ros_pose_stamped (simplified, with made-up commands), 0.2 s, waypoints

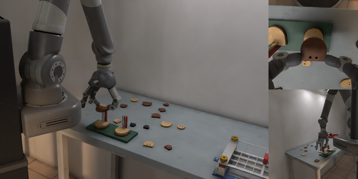R 357 141 104, 0 0 -100, -43 90 0, 43, tips 0 -34 159, 30 94 176, 0 32 161, -30 95 176. Base. Camera -206 -921 638, 53 77 -35, 83 -55 5
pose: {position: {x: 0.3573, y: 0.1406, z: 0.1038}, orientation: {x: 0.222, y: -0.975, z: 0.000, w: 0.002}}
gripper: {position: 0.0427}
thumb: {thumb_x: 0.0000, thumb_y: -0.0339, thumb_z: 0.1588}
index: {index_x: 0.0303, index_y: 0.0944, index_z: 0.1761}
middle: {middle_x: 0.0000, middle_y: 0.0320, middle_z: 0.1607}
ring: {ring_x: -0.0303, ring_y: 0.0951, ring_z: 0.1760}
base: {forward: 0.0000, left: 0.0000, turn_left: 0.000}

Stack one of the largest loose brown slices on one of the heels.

pose: {position: {x: 0.3577, y: 0.1407, z: 0.1026}, orientation: {x: 0.222, y: -0.975, z: 0.000, w: 0.002}}
gripper: {position: 0.0280}
thumb: {thumb_x: 0.0000, thumb_y: -0.0235, thumb_z: 0.1542}
index: {index_x: 0.0303, index_y: 0.0945, index_z: 0.1761}
middle: {middle_x: 0.0000, middle_y: 0.0145, middle_z: 0.1532}
ring: {ring_x: -0.0303, ring_y: 0.0952, ring_z: 0.1759}
